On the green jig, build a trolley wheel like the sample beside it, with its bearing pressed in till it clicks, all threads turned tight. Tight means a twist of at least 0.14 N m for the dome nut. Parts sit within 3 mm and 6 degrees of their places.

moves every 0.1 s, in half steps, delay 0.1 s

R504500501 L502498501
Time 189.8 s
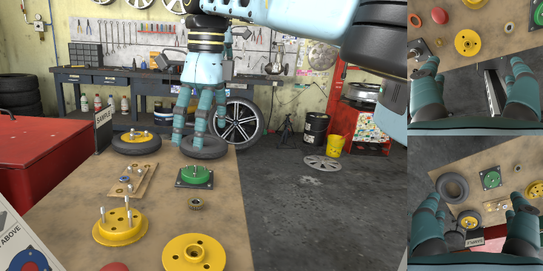C520 R513521462500600500464500407112t519434631i519566631m481566631r481434631e586479484 L500537364501600500535500594112t519566631i519434631m481434631r481566631e537493297

B503499499
B510497497
R501500502 B519493494
L497502505 B528490490
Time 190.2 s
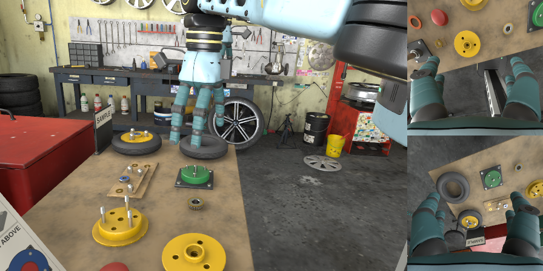C520 R512521465500600501464500407112t519434631i519566631m481566631r481434631e583479487 L498537367500600500536500593112t519566631i519434631m481434631r481566631e533493301

B537487488
B544484486
B549482484
B551482483
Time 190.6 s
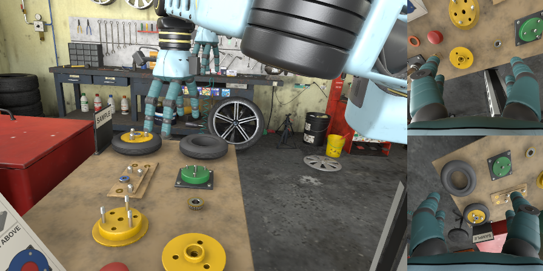C520 R500522483500600500460500408112t519434631i519566631m481566631r481434631e573479501 L482537385501600500540500592112t519566631i519434631m481434631r481566631e516493318

B551482483
B550482483
B548482484
B543484486
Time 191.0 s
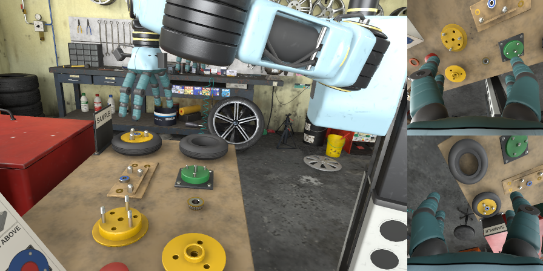C520 R488521504500600500455500411112t519434631i519566631m481566631r481434631e562479519 L465537408501600500544500590112t519566631i519434631m481434631r481566631e496493338

B536487488
B528490490
B519494493
B510497497
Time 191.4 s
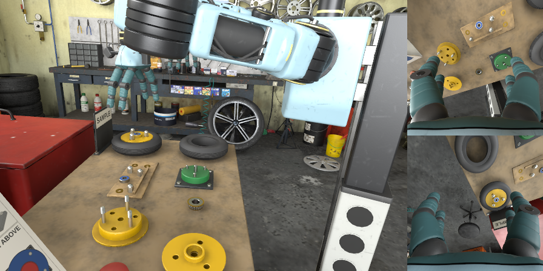C520 R481522517500600500453500412112t519434631i519566631m481566631r481434631e557479529 L456537421501600499547500588112t519566631i519434631m481434631r481566631e486493349

hold
hold
hold
hold
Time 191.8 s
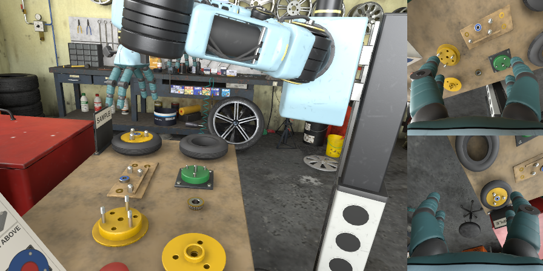C520 R481521517500600500453500412112t519434631i519566631m481566631r481434631e556479531 L456537421500600500547500588112t519566631i519434631m481434631r481566631e484493351

hold
hold
hold
hold
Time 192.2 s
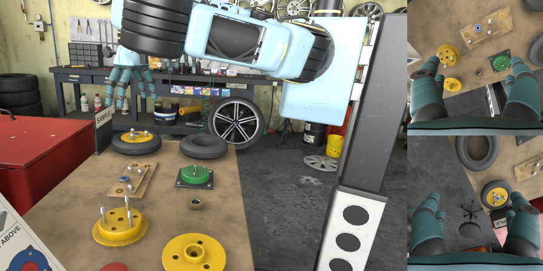C520 R481521518500600500453500412112t519434631i519566631m481566631r481434631e556479530 L455537422501600500547500588112t519566631i519434631m481434631r481566631e483493351

R510518493500496500500 L503510488501498502500t500495500i500505500m500505500r500495500
R515542489500490500500 L503526477501494502500
R522576481500484500500 L502548457501490502500t500495500i500505500m500505500r500495500
R530602473500478500500 L504564441500486500500t500497501i500505502m500505502r500495502
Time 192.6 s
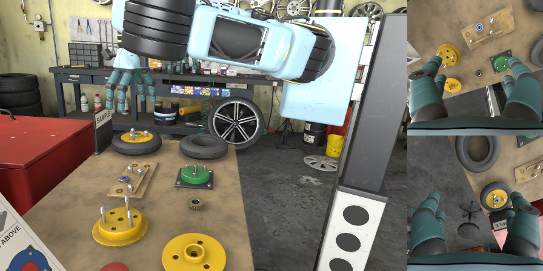C520 R482527516500600500457500410112t519434631i519566631m481566631r481434631e557481533 L455541419500600500545500590106t519561631i519439631m481439631r481561631e485495348

R537626466500474500500 L505582425500484500500t500485503i500523504m500523504r500477504
R544642460498470501500 L504596412500482500500t500494501i500509502m500509502r500491502
R545652458498466501500 L505604405500480500500t500487502i500521502m500521502r500479502
R545654460498466501500 L504608404500478500500t500507498i500489497m500489497r500511497
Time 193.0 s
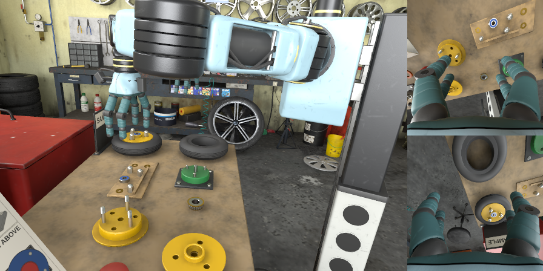C520 R488547511500600501470501405112t519434631i519566631m481566631r481434631e559487537 L456554407500600500536500593084t519552633i519452634m481452634r481548634e490499340

R542644461500468500500 L504608404500478500500t500508498
R539628465500472500500 L505604405498478501500
R531600473498478501500 L505594414498480501500
R524572480498484501500 L504582426498484501500
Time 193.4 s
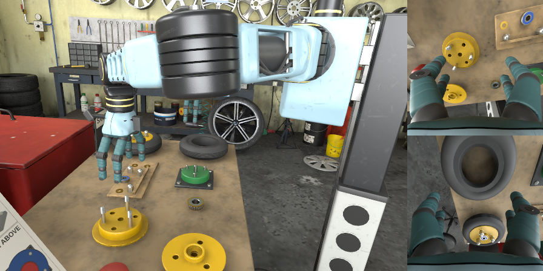C520 R494572504500600501488501401112t519434631i519566631m481566631r481434631e560498539 L456573390500600500524500597100t519558632i519443632m481443632r481557632e499504329

R516542491e494512496 L503562444500488500500
Re497500497 L504546461500492500500
L503526479501494502500
hold
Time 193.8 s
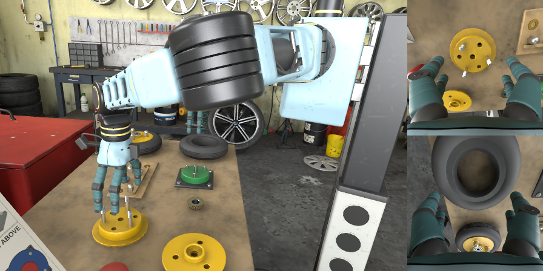C520 R496579502500600500493500400112t519434631i519566631m481566631r481434631e560501539 L456584380500600500517500599102t519559631i519441632m481441632r481559632e504506325

hold
hold
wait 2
L503496501
R504498500 L504496500
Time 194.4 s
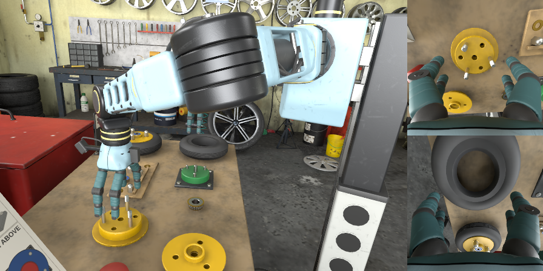C520 R496579502500600500493500400112t519434631i519566631m481566631r481434631e560501539 L456585380500600500516500599102t519559631i519441632m481441632r481559632e505506325

hold
hold
hold
hold
Rt500512500i500488500m500488500r500512500 L501510502
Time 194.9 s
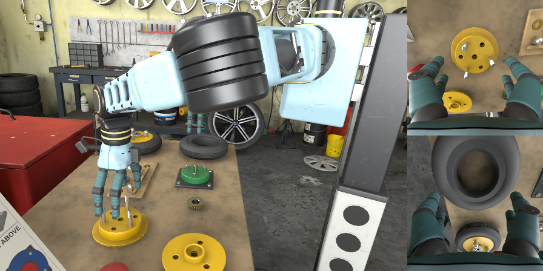C520 R497579502500600500493500400112t519434631i519566631m481566631r481434631e560501539 L456585380500600500516500599102t519559631i519441632m481441632r481559632e505506325

L499524503
Rt500511500i500489500m500489500r500511500 L501538502
Rt500510499i500490499m500490499r500510499 L501542502
Rt500511500i500490500m500490500r500510500 L503546501
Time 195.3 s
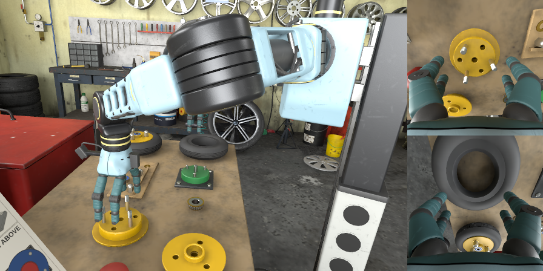C520 R497579502500600500493500400088t519448631i519553632m481553632r481447632e560501539 L456590380500600500516500599102t519559631i519441632m481441632r481559632e503507326

Rt500511500i500489500m500489500r500511500 L503544501
Rt500504500i500494500m500494500r500506500 L503542501e481504515
Rt500516499i500475498m500475498r500525498 L503536501
Rt500501500i500499500m500499500r500501500 L503528501
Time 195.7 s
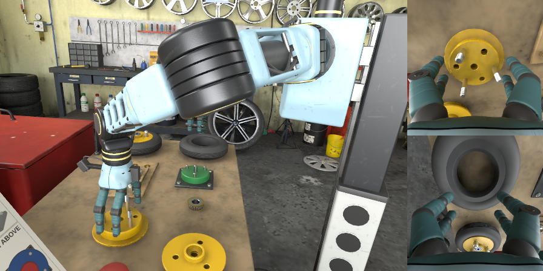C520 R497579502500600500493500400070t519458631i519543631m481543631r481457631e560500539 L456597380500600500516500599102t519559631i519441632m481441632r481559632e501508327

Rt500516498i500477496m500477496r500523496 L503522501
Rt500495500i500507500m500507500r500493500
R503498501
L504500500
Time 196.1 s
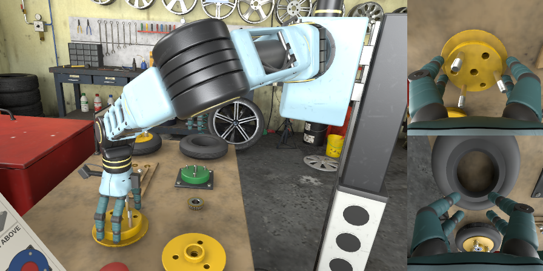C520 R497579502500600500493500400049t519466631i519531631m481531631r481469631e560500539 L456601380500600500516500599102t519559631i519441632m481441632r481559632e500508329

hold
hold
hold
Lt500489500i500511500m500511500r500489500
Lt500495501i500507502m500507502r500493502
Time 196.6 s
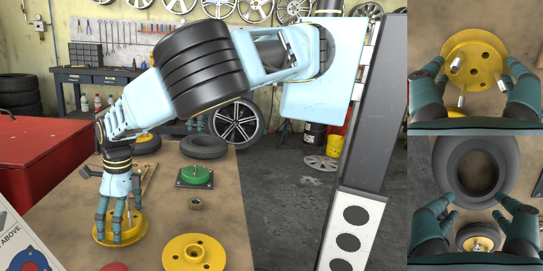C520 R497579502500600500493500400064t519460631i519540631m481540631r481460631e560500539 L456601380500600500516500599101t519558631i519441632m481441632r481559632e500508329

Lt500482502i500527502m500527502r500472502
Lt500497499i500497499m500497499r500498499
Lt500499500i500502500m500502500r500499500
Lt500483500i500529499m500529499r500473499
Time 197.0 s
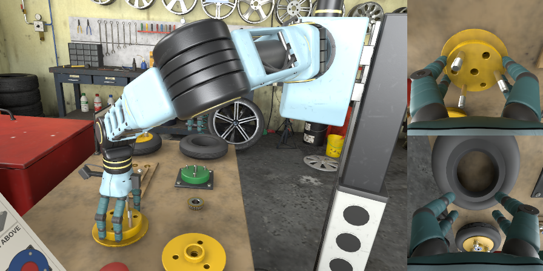C520 R497579502500600500493500400064t519460631i519540631m481540631r481460631e560500539 L456601380500600500516500599087t519550632i519447632m481447632r481550632e500508329

Lt500467497i500555491m500555491r500450491
Lt500460493i500563483m500563483r500440483
L503488501
L503472503
L511448515500498500500
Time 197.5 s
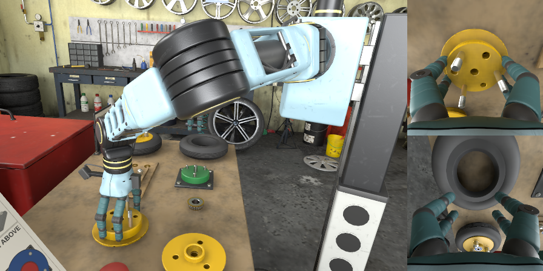C520 R497579502500600500493500400064t519460631i519540631m481540631r481460631e560500539 L456601380500600500516500599082t520548632i519450633m481450633r481548633e500508329

L525430535i500561483m500560483r500442483
L547422564500496500500
L567434595500496500500t499463494i500560484
L581454615500494500500
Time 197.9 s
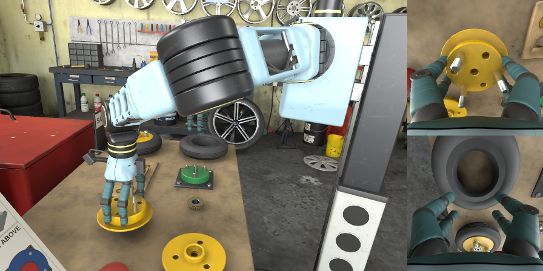C520 R497579502500600500493500400064t519460631i519540631m481540631r481460631e560500540 L459591385500600500515500599082t520548632i519450633m481450633r481548633e501507327

L589474629500494500500i500559484m500559484r500443484
L593486631500494500500e433508575
L594490633e428508592
L595492631502496499500
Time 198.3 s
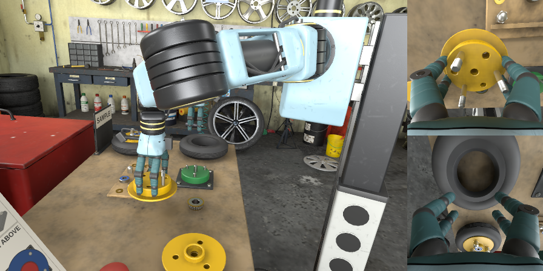C520 R497579502500600500493500400064t519460631i519540631m481540631r481460631e560500539 L473586405500600500511500599082t520548632i519450632m481450633r481548633e493508335

L595492631502496499500
L591492623502494499500
L582492612
L568494592502496499500
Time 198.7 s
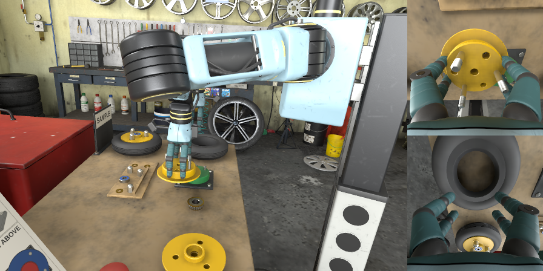C520 R497579502500600500493500400064t519460631i519540631m481540631r481460631e560500539 L488586427499600499508501600082t520548632i519450632m481450633r481548633e482510354

L552494571i501558485m501558485r501444485
L534494546e491504557
L520494524e495498533
hold
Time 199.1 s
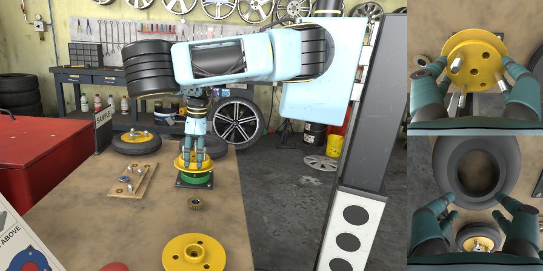C520 R497579502500600500493500400064t519460631i519540631m481540631r481460631e560500539 L498585441500600500507500600082t520548632i519450632m481450633r481548633e478513369

hold
hold
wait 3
L501496497i501558485m501558485r501444485
Li501558485m501558485r501444485
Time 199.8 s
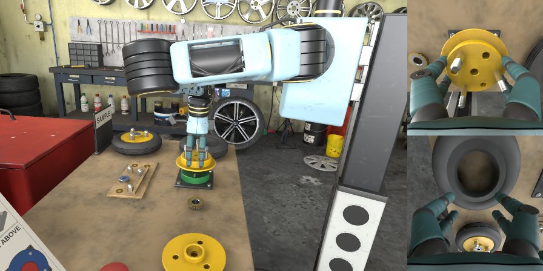C520 R497579502500600500493500400064t519460631i519540631m481540631r481460631e560500540 L499585442500600500507500600082t520548632i519450632m481450633r481548633e478513371

Li501558485m501558485r501444485
Li501558485m501558485r501444485
Li501558485m501558485r501444485
Li501558485m501558485r501444485
L504496498i502558485m502558485r502444485
L504504500i502558485m502558485r502444485
L504512500i502558485m502558485r502444485
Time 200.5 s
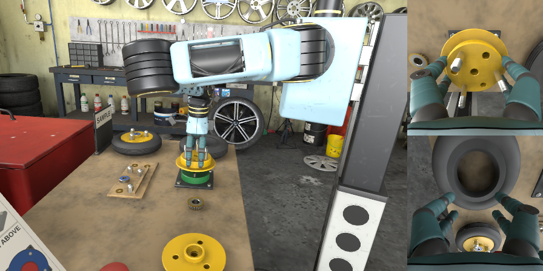C520 R497579502500600500493500400064t519460631i519540631m481540631r481460631e560500540 L499585442500600500507500600082t520548632i519450632m481450633r481548633e478513370

L504516500i502558485m502558485r502444485
L504516498i502558485m502558485r502444485
L504516498i502558485m502558485r502444485
L502516499i502558485m502558485r502444485
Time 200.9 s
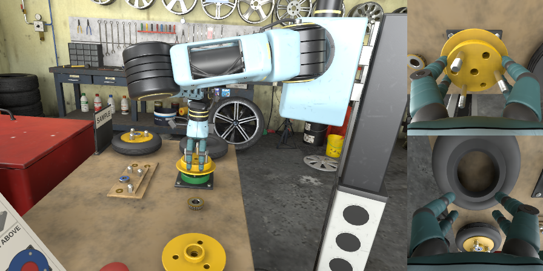C520 R497579502500600500493500400064t519460631i519540631m481540631r481460631e560500540 L499589442500600500507500600082t520548632i519450632m481450633r481548633e478514371

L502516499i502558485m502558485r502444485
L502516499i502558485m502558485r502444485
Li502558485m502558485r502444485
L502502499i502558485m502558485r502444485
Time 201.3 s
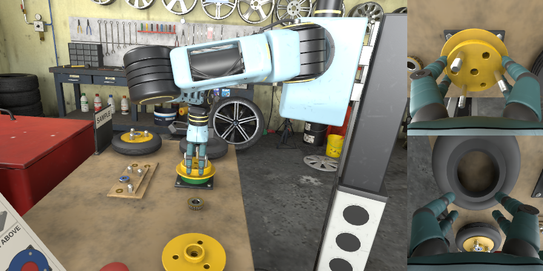C520 R497579502500600500493500400064t519460631i519540631m481540631r481460631e560500540 L499593442500600500507500600082t520548632i519450632m481450633r481548633e478516372

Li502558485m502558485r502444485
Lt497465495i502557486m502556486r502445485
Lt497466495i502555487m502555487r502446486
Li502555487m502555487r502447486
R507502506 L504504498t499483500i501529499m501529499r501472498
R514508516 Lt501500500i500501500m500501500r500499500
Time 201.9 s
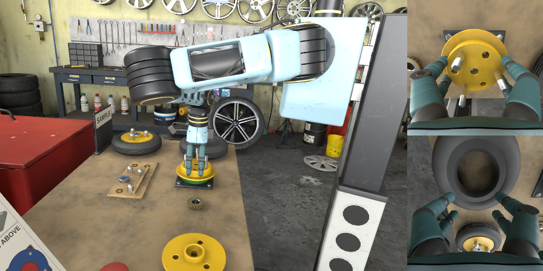C520 R497579502500600500493500400064t519460631i519540631m481540631r481460631e560500539 L499593442500600500507500600082t520547632i519450632m481450633r481548633e478516371

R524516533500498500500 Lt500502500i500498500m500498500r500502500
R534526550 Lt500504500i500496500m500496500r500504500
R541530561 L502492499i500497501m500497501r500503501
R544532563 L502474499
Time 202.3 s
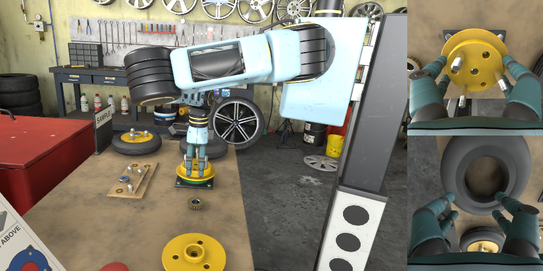C520 R501582508500600500494500400064t519460631i519540631m481540631r481460631e564501542 L499593442500600500507500600089t521551631i519446632m481446632r481552632e478516372

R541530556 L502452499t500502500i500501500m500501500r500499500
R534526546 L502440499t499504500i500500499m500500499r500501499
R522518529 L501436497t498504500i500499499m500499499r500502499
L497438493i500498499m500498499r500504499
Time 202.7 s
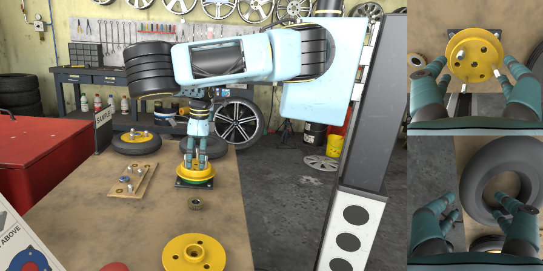C520 R507587518500600499494499400064t519460631i519540631m481540631r481460631e572503547 L499585442500600500507500600093t520555632i519446632m481446632r481553633e478514370

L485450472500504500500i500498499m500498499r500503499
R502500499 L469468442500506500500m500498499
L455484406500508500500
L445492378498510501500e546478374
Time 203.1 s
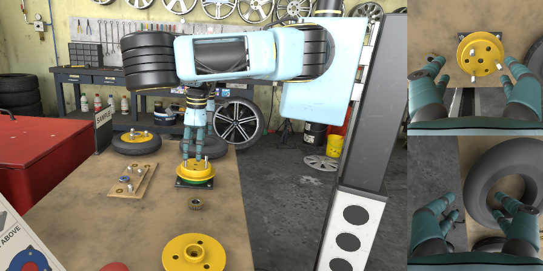C520 R508588519500600500494500400064t519460631i519540631m481540631r481460631e573504547 L495577434500600501510499600097t519556632i519444631m481443631r481556632e480509360

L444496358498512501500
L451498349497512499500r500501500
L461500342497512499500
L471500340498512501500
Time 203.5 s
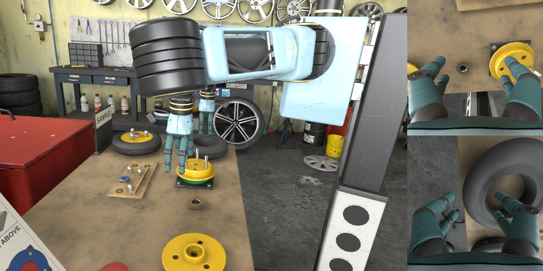C520 R508588519500600500494500400064t519460631i519540631m481540631r481460631e573504547 L486577413500600501516499599097t519556632i519443631m481443631r481557631e489506341

L484500338498512501500
L494500338498512501500
L507500336498512501500e660486423
L518500336498514501500e669488441
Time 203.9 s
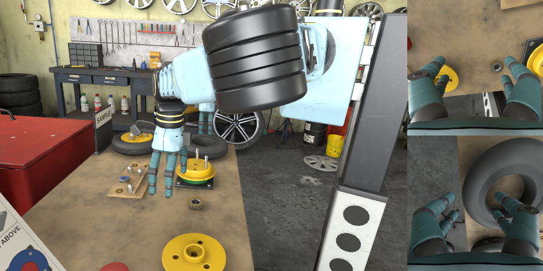C520 R508588519500600500494500400064t519460631i519540631m481540631r481460631e573504547 L483577382500600501523499597097t519556632i519443631m481443631r481557631e520503316

L526502345498512501500e663488463
L533504360497510499500e645482480
L534508386496508500500e610484496
L527512415497508499500
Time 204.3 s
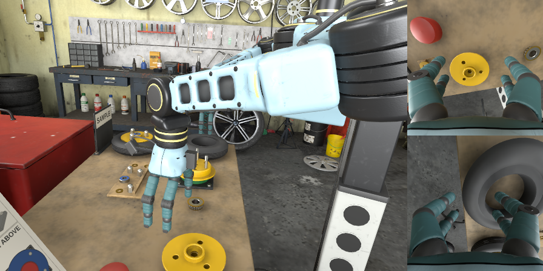C520 R508588519500600500494500400064t519460631i519540631m481540631r481460631e573504547 L487577360500600501529499596097t519556632i519443631m481443631r481557631e541502312

L519510445
hold
L506502489
L503500497498500501500
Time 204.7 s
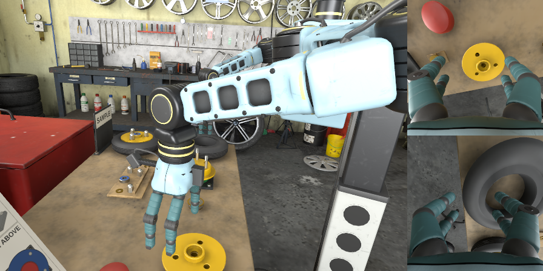C520 R508588519500600500494500400064t519460631i519540631m481540631r481460631e573505547 L490579351500600501532499595097t519556632i519443631m481443631r481557631e552500312

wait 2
Lt500501500
Lt500502500i500498500m500499500r500501500
Lt500505500i500495500m500496500r500504500
Lt500507500i500492500m500493500r500507500
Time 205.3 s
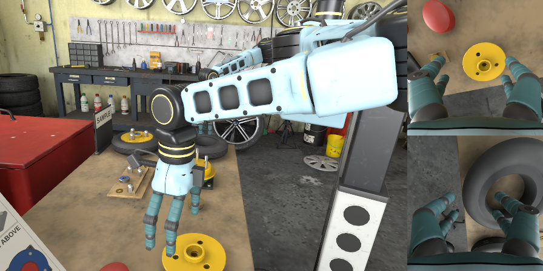C520 R508588519500600500494500400064t519460631i519540631m481540631r481460631e573504547 L490579350500600500532500595098t519557632i519443631m481443631r481558631e552499312

Lt500507500i500493500m500492500r500507500
Li500495500
hold
Lr500501500
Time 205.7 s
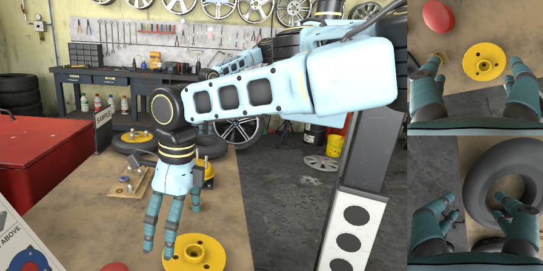C520 R508588519500600500494500400064t519460631i519540631m481540631r481460631e573504547 L490579350500600500532500595112t519566631i519434631m481434631r481566631e552499312

hold
R503502501 Lt500494500i500506500m500506500r500494500
R500514500 Lt500488500i500512500m500512500r500488500
R498526501 Lm500512500
R498536501 Lt500490499i500511499m500511499r500490499
R501538502 Lt500490499i500511499m500511499r500490499
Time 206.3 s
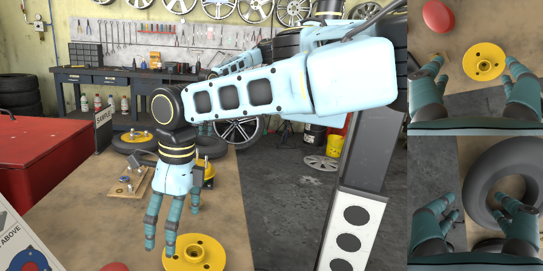C520 R507590519500600500494500400064t519460631i519540631m481540631r481460631e572505547 L490579350500600500532500595096t519555632i519443631m481443631r481556632e552499312

R503534501 Lt500489497i500511497m500511497r500489498
R503526501 Lt500488489i500512490m500512489r500488491
Lt500483483i500516485m500516485r500485486
R502506499 Lt500486484i500516484m500516484r500484483
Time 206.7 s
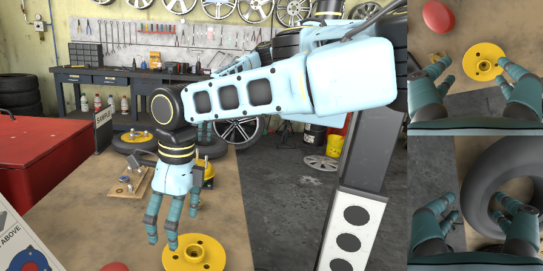C520 R507596519500600500494500400064t519460631i519540631m481540631r481460631e571508546 L490579350500600500532500595070t519542628i519456628m481457628r481544629e552499312

Lt501489488i500512487m500512487r500487486
Lt501496495i500508491m500508491r500491490
Lt500497497i500503496m500503496r500497496
Li500502498m500502498r500498498
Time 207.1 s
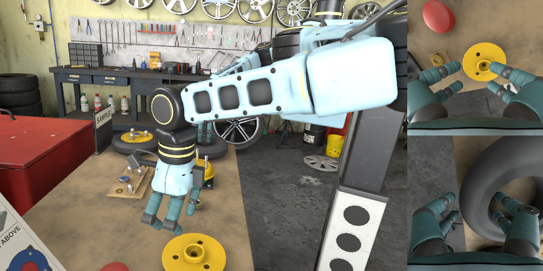C520 R507597519500600500494500400064t519460631i519540631m481540631r481460631e571509546 L490579350500600500532500595038t519526611i519473612m481473612r481527612e552499312

Rt500512500i500488500m500488500r500512500 Lt500495498i500506498m500506498r500494498
Lt499500500i500501499m500500499r500499499
Rt500512500i500488500m500488500r500512500 Lt500501500m500499500
Rt500502499i500495499m500496499r500504499 Li500498500
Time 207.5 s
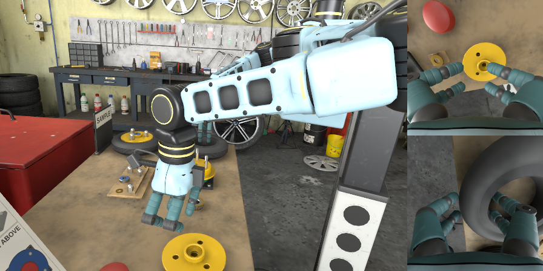C520 R507597519500600500494500400049t519468631i519533631m481533631r481467631e571509546 L490579350500600500532500595030t519523609i519477609m481477609r481523610e552499312

Rt500516495i500474492m500474492r500525492
Rt500530488i500455479m500456479r500544479
Rt500536484i500448469m500448469r500551470
hold
R502488499
R502474499
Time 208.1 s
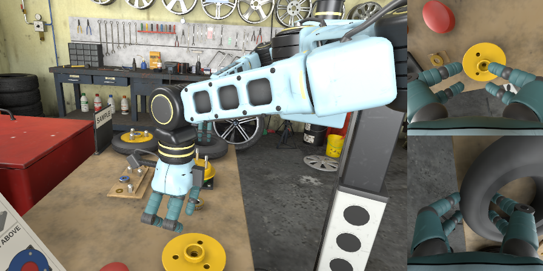C520 R507597519500600500494500400043t519471630i519530631m481530631r481471631e571509546 L490579351500600500532500595034t519525609i519475609m481475610r481525610e552499312

R503450497
R500424491
R500402476
R497384451
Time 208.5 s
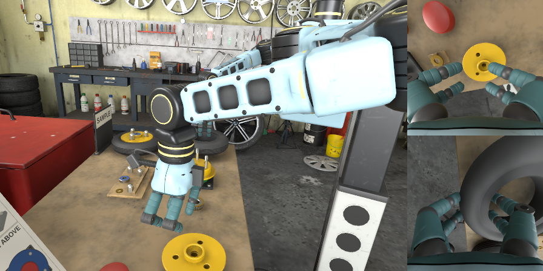C520 R507587518500600501494501400043t519472630i519531631m481530631r481471630e572504547 L490579351500600500532500595034t519525609i519475609m481475610r481525610e552499312

R491388418e476454487
R487408389e453462473
R485438366e433474460
R485464355e421486448
